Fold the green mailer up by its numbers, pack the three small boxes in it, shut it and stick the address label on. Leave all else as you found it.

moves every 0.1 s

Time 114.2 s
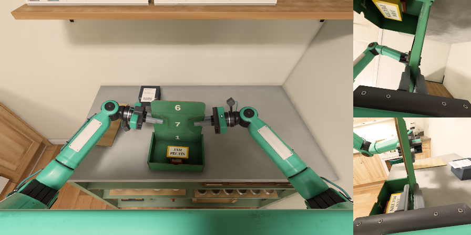C552 R519643354403522503504500600007e614636269 L484641356597523494506500600009e390636276 E500552

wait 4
L501499499
hold
hold
R500499500501502500540
R500499500501502500540
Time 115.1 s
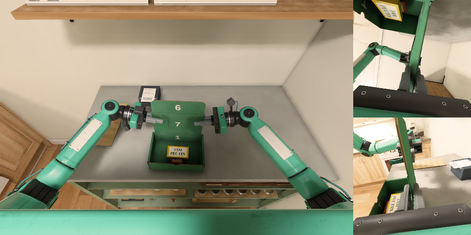C552 R519643354403522504504500600018e614636269 L484641356597523494506500600008e390636276 E500552

R499500500500502500540
R499500498500501500531
hold
R500499499
R512498498
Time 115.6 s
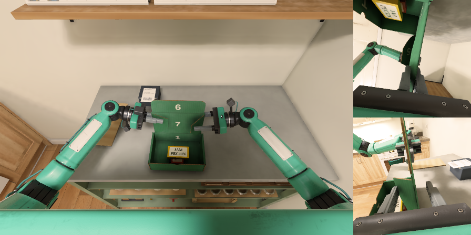C552 R519643354403522505505500600060e614636268 L484641356597523495505501600008e390636276 E500552

R533495496
R545493495500501499500e526485489 L501499498
R545491496500500497500
R535488502500500493490
R519483511499500488500
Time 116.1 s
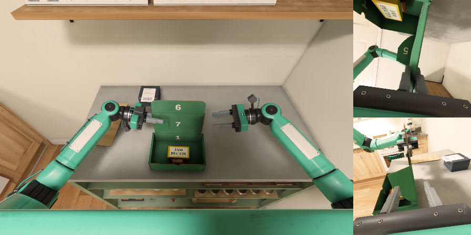C552 R540639354405530506506500600050e626628264 L484641356597523495505500600008e390636276 E500552

R509480516499500484489
R506479518499500482500
R506479517499501482492
R506479516499501483500
R500480513499500482500
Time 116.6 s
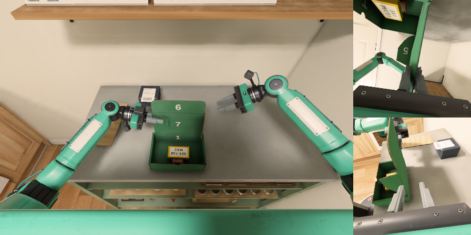C552 R544628364420560505507500600032e631614279 L484641356597523495505500600008e390636276 E500552

R488481510499500482500
R476481507500500482500
R469481504499500482500
R466483502499500483497
R463485502499500484500
